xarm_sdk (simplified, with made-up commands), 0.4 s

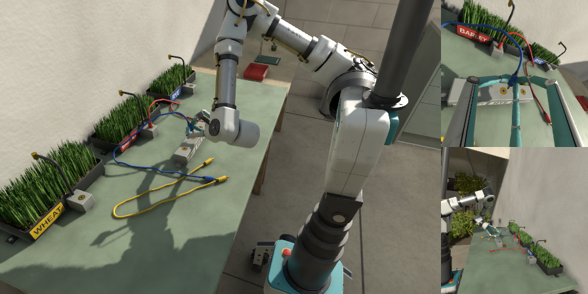R 546 -105 89, 78 -45 -42, -46 -88 10, 8, tips 0 -15 198, 5 7 196, -5 7 196. Base. Camera 175 612 666, 26 -72 -65, -94 -35 2
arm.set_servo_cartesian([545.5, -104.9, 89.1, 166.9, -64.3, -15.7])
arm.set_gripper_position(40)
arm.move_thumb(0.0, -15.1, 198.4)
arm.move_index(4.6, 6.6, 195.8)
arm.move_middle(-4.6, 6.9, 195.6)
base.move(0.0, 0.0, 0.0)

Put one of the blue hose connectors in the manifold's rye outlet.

arm.set_servo_cartesian([548.3, -103.7, 69.8, 172.1, -65.1, -21.4])
arm.set_gripper_position(64)
arm.move_thumb(0.0, 8.0, 189.4)
arm.move_index(-14.4, -7.4, 185.8)
arm.move_middle(12.4, -9.1, 186.6)
